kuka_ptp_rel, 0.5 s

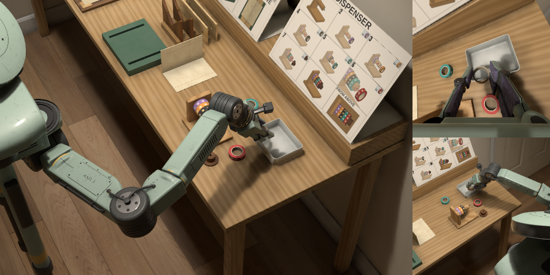R joints 81 96 -79 105 -92 63 48, 799 -202 86, 59 10 -80, -26 -91 -31, 34. Torso joints 542. Base. Camera -11 -1215 1571, 34 55 -76, 85 -53 -1

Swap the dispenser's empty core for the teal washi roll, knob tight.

PTP_REL {A1 -0.30, A2 0.46, A3 -3.81, A4 2.34, A5 -13.38, A6 -6.85, A7 -7.30}
GRIP(28.4)
